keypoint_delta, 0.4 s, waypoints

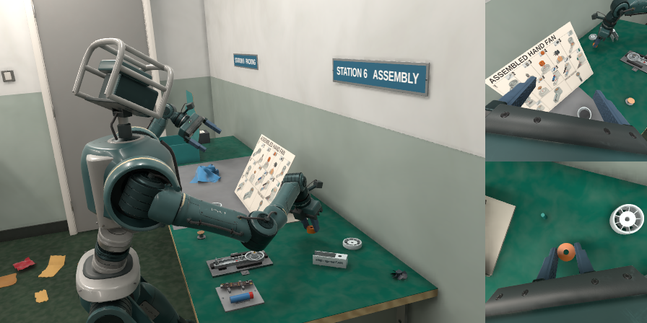R 194 641 1357, 28 91 31, 74 0 -68, 32. L -154 379 1662, 80 58 -19, -48 41 -78, 110. Base. Camera 694, -2 28 96, 100 7 0

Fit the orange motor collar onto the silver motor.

R388470421479502499482502523 L500500500 B500500500
